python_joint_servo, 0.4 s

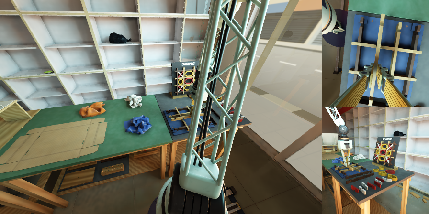R joints 65 24 128 1 27 -121, 276 -510 79, 1 -1 -100, 83 -56 1, 11. Torso joints 28. Base. Camera 37 145 651, 52 -60 -61, -75 -66 0
arm.servo_j([1.126, 0.416, 2.241, 0.021, 0.474, -2.118])
arm.gripper.move(0.011)
torso.move(0.028)
base.move(0.000, 0.000, 0.000)

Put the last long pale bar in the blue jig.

arm.servo_j([1.124, 0.426, 2.239, 0.005, 0.477, -2.103])
arm.gripper.move(0.000)
